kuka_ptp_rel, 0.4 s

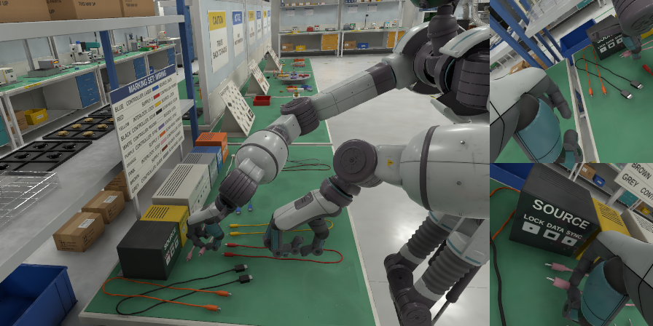R joints 86 -8 -91 63 33 -85 97, 759 274 25, 0 0 -100, 94 -35 0, 0, tips 24 46 132, 28 68 135, 9 55 84. L joints 109 102 -104 132 51 -54 53, 491 494 188, 1 1 -100, -99 -17 -1, 10, tips 24 -37 133, 26 -80 136, 9 -54 93. Torso joints 512. Base. Camera 488 1093 675, 15 -90 -40, -99 -14 -5

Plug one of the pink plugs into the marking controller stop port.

R: PTP_REL {A1 1.14, A2 2.31, A3 3.87, A4 5.26, A5 2.50, A6 -15.69, A7 13.52}
R: SET_thumb({thumb_x 0.5, thumb_y 2.8, thumb_z -0.9})
R: SET_index({index_x -0.1, index_y -1.2, index_z -0.4})
R: SET_middle({middle_x 0.0, middle_y 1.0, middle_z -1.8})
L: PTP_REL {A1 0.05, A2 -0.01, A3 0.08, A4 -0.01, A5 0.08, A6 -0.05, A7 -0.04}
L: GRIP(9.9)
